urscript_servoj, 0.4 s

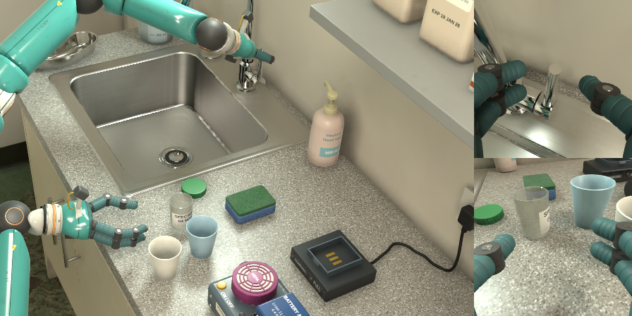R joints 65 16 -61 133 -18 -87 144, 423 130 974, 83 52 -21, 54 -84 1, 65, tips 0 -42 145, 12 41 147, -12 41 147. L joints -18 122 28 83 -118 67 -1, 529 699 1054, 32 75 -57, 92 -39 0, 45, tips 0 31 145, 12 -30 146, -12 -31 147. Torso joints 411. Camera 859 -858 2015, -18 75 -63, 96 27 5
servoj([1.1391, 0.2716, -1.0652, 2.3168, -0.3204, -1.5179, 2.5065]) # right
rq_move(123) # right
set_thumb([0.000, -0.042, 0.145]) # right
set_index([0.012, 0.041, 0.147]) # right
set_middle([-0.012, 0.041, 0.147]) # right
servoj([-0.3057, 2.1210, 0.4881, 1.4502, -2.0626, 1.1683, -0.0154]) # left
rq_move(164) # left
set_thumb([0.000, 0.031, 0.145]) # left
set_index([0.012, -0.030, 0.146]) # left
set_middle([-0.012, -0.031, 0.147]) # left
set_torso([0.411])

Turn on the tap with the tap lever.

rq_move(122) # right
servoj([-0.3680, 2.1529, 0.4752, 1.3879, -2.0326, 1.0881, -0.0122]) # left
rq_move(195) # left
set_thumb([0.000, 0.023, 0.145]) # left
set_index([0.012, -0.023, 0.146]) # left
set_middle([-0.012, -0.023, 0.147]) # left
